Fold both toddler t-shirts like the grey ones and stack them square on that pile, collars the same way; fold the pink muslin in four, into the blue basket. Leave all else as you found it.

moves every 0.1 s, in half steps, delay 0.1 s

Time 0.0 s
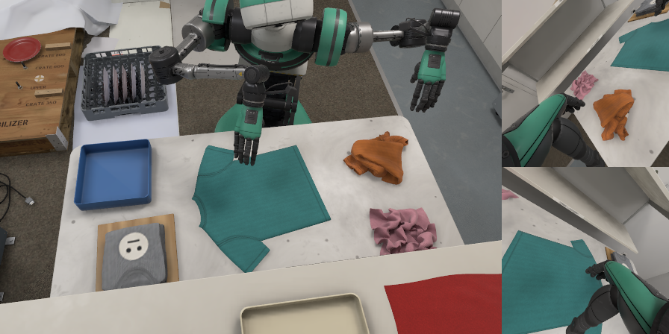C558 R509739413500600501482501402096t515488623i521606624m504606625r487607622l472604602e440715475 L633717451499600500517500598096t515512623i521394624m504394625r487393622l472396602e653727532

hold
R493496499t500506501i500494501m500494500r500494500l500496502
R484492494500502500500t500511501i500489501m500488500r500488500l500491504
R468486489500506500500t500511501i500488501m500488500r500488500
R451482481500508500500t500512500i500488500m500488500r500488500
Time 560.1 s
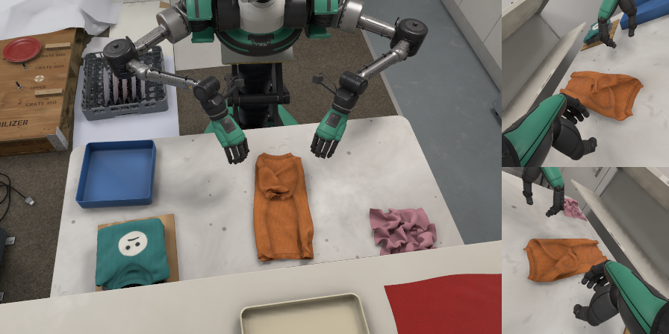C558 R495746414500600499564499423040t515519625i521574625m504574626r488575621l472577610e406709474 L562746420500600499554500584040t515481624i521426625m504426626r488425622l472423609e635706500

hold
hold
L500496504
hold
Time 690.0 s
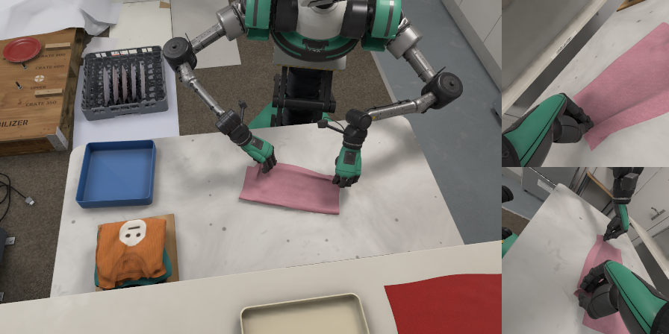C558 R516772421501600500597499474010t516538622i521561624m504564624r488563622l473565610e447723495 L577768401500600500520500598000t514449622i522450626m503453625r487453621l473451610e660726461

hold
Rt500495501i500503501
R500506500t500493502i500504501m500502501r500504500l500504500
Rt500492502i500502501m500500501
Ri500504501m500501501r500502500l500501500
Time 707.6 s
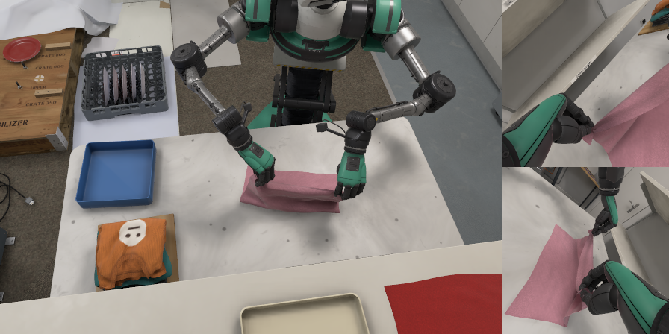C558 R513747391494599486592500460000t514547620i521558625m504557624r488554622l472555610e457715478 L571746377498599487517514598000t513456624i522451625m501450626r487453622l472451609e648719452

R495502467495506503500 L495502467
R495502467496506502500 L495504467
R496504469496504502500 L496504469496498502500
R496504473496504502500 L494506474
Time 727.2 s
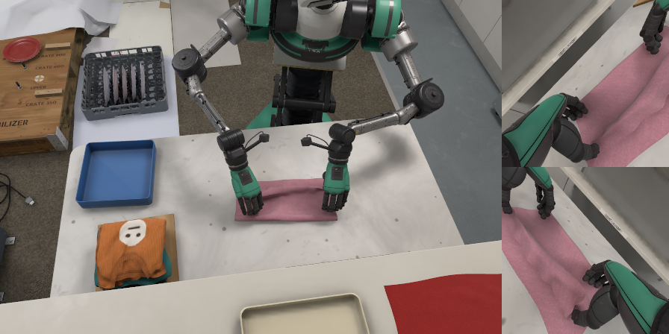C558 R507772385501600498545497411058t515510624i521583625m504584625r488583622l472586609e456724482 L567770387500600498508502600060t515491624i521416625m504416625r487416622l472413609e645729453

L500502500
R498504501
L500504500
hold
hold
L500502500
Rt500499500
Lt501500500
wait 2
R500504500
R500504500500500500500t499499501 L500504500502500499500
R500506500503500501500
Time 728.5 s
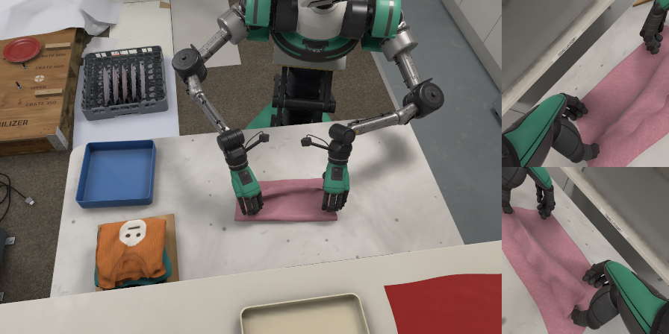C558 R507772385501600498545497411058t515511624i521583625m504584625r488583622l472586609e456724482 L567770387500600498508502600060t515491624i521416625m504416625r487416622l472413609e645729453

L499504498503500501500
R500506500501500502500t500498500
L500504500
Lm500499501
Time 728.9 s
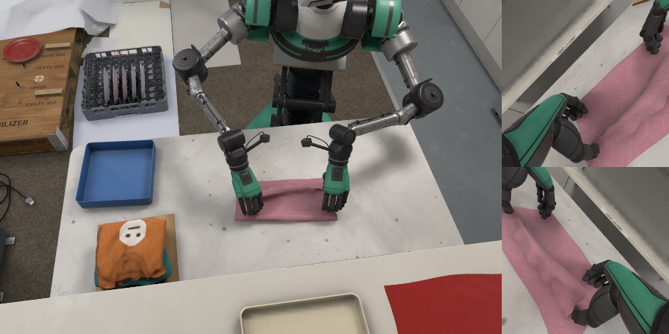C558 R507772385500600499545499411058t515511625i521583625m504584625r488583622l472586609e457723481 L567770387500600500508500600060t515491624i521416625m504416625r487416622l472413609e644729453

R498504501 Lt500500501
hold
Lm501499501
hold
Rt500498499 Lm501498500
Lt500499500i500502500m500501500r500504500l501504500
Lt500495499i500504500m500502500r500506500l501506500
Lt500493499i500505500m500503500
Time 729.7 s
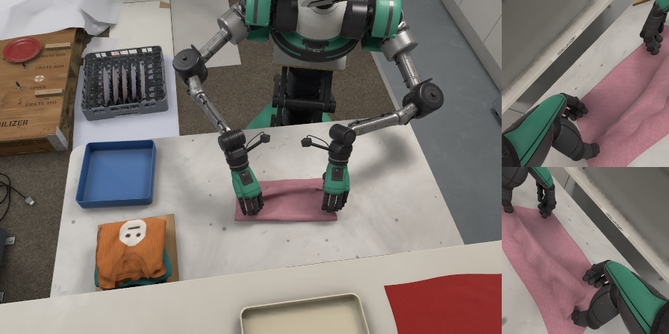C558 R507772385500600499545499411059t515510624i521583625m504584625r488583622l472586609e457723481 L567770387500600500508500600059t515490625i521416625m505416625r487416622l472414610e644729453

R498504501t500496500i500503500m500503500r500503500l500501500 Lt500494499i500503500m500502500r500502500
R497504504 L502504504t500501500i500499500m499500500r500497500l500497500
R496504506t500493501i500505500m501506500r500505500l501502500 L501504506t500507500i500494500m500496500r500493500l500492500
R496504506t501493501 Lt500509500i500493500m500495500r500491500l500492499
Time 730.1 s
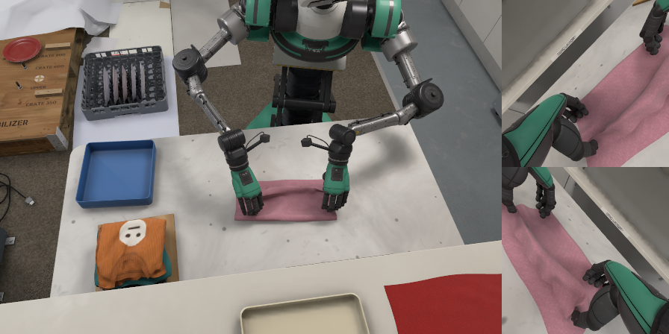C558 R507772385500600499545499411062t515508624i521585625m504585625r488586622l472587609e456723481 L567770387500600499508501600051t515485624i521420625m504418625r487420622l473419610e644729453

R496504506t501492500i500504500m501505500r500504500l500504499 L500504504i500496500m500497500r500495500l500496499
R496506506t501493500i500503500m500503500r500503500l500505499 L502504504t500508500i500495500m500494500r500495500l500497499
R496504506t500492499i500505500m499504500r500505500l499506498 L502504504m500495501
R496504506t500493499 L501504506t500508500i500495500m500493501r500496500l499493498
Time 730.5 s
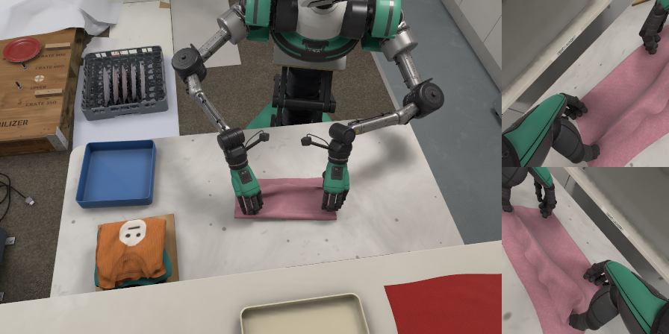C558 R507772387500600499545499411074t516502624i521590625m505591625r488590622l473591608e455723482 L567770388500600499508501600065t515493624i521413625m504413625r487412622l473413610e645729453

R495504504t499492499i500505500m500505500r500505500l500504498 Lt500506500i500496500m500493501r500497500
R495504504m500504500 L500504504t500506500i500496500m500492500r500496500l500496499
R496504506t500493499i500505500m500507500r500505500l500506497 L502504504t500503500i500496500m500492500r500495500l500496498
R496504506t500496500 L502504504t500501500m500493500
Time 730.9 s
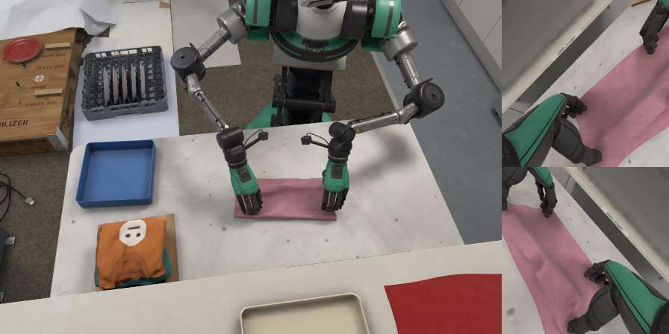C558 R506772388500600499545499411087t515493624i521595626m504595625r488596622l473594607e455723484 L567770389500600499508501600079t515501624i521408625m504407625r487408622l472407608e645730454

R496506506t500495499i500505500m500508500r500505500l499506497 L502504504t500501500i500496500m499492500r500496500l500496498
R496506506l499506497 L502504504l500499500
R495504504t500496499i500504500m500508500r500505500l499506497 L502504504t500504500i500497500m499493500r500497500l500499500
R495504504m500506500l499506497 L502504504t500504500i500498500l500499500
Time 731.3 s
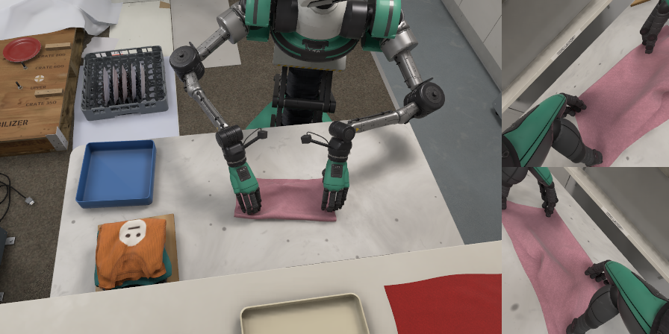C558 R506772389500600499545499411096t515489623i521601625m504602625r488601622l473596606e454723485 L567770390500600499508501600086t515503624i521403625m504400625r487403622l472402606e646730454

R496506506t501496498i500504499m500508500r500505500l499506497 L503506505t500506500i500497500m500494500r500496500l500497498
R498504505l499506497 L503506505m500496500
R497504504 L502504504t500505499
R498504501t500500499m500501500 Lt500501500m500499500
